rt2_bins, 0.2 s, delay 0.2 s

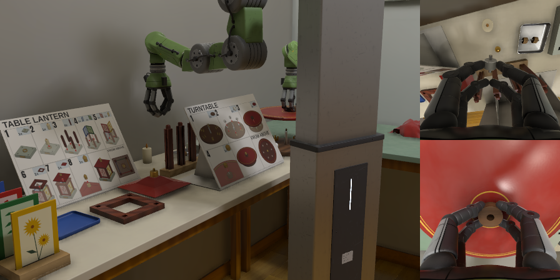R 535 -408 167, 0 -1 -100, -36 93 -1, 17, tips 19 -15 145, 18 18 145, -18 20 145, -18 -18 145. L 546 248 217, -1 0 -100, 11 -99 0, 18, tips 18 17 147, 18 -17 147, -18 -8 144, -18 7 144. Base. Camera -1058 1035 514, 82 -52 -22, -54 -84 -2

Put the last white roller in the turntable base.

0 128 128 128 128 128 128 252 128 128 128 128 128 128 128 128 128 128 128 128 140 97 111 127 127 110 249 128 128 128 128 128 128 128 128 128 128 128 128 128 128 128
